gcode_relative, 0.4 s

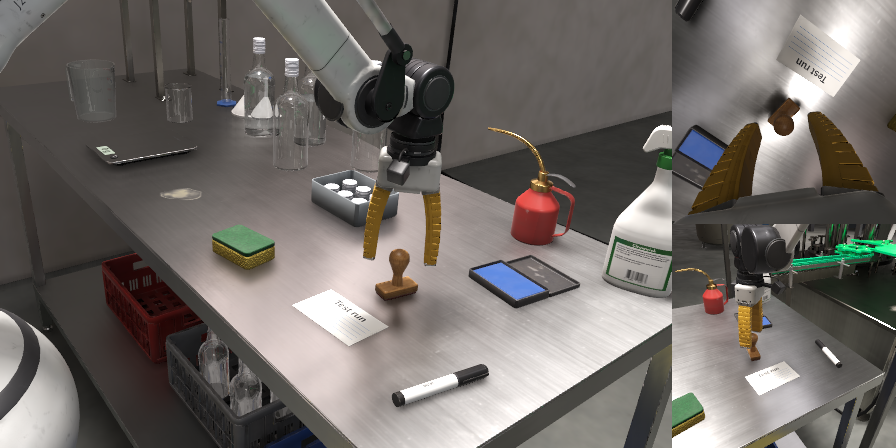R 461 -467 62, 0 1 -100, 0 100 1, 71. Camera -410 -465 522, 90 10 -43, 13 -99 4

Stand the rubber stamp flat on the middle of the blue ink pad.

G91 G1 X0.1 Y0.2 Z-13.4 A0.0 B0.0 C0.0 S55.4
